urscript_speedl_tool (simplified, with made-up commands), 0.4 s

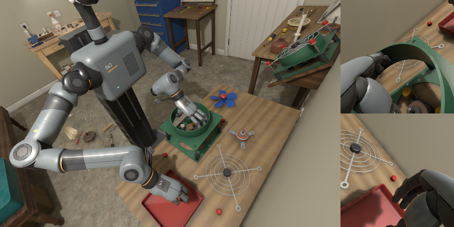R -109 636 182, 0 100 -1, 92 0 -40, 40, tips 17 19 123, 26 75 125, 6 75 125, -13 40 67. L -28 601 492, 1 100 1, -73 0 68, 96, tips 19 27 114, 32 -131 106, 6 -131 107, -20 -128 105. Base. Camera 731, -15 72 68, 98 20 0

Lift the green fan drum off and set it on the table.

right: speedl(in_tool([0.000, 0.000, 0.000, 0.00, 0.00, 0.00]), a=5)
right: rq_move(149)
right: set_thumb([0.000, 0.000, 0.000])
right: set_index([0.000, 0.000, 0.000])
right: set_middle([0.000, 0.000, 0.000])
right: set_ring([0.000, 0.000, 0.000])
left: speedl(in_tool([0.000, -0.002, -0.004, 0.00, 0.00, 0.00]), a=5)
left: rq_move(0)
left: set_thumb([0.000, 0.000, 0.000])
left: set_index([0.000, 0.004, 0.000])
left: set_middle([0.000, 0.000, 0.002])
left: set_ring([0.000, 0.000, 0.000])
set_base([0.000, 0.000, 0.000])
